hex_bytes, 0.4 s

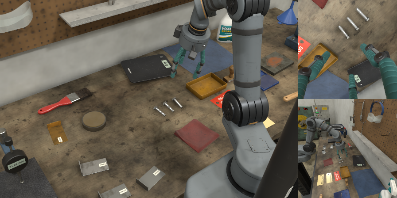R 167 774 1062, -12 98 15, -81 0 -59, 85. Base. Camera 917, 3 66 75, 100 -5 0

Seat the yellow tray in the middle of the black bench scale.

972591A4A7FB64E806C3D800800800
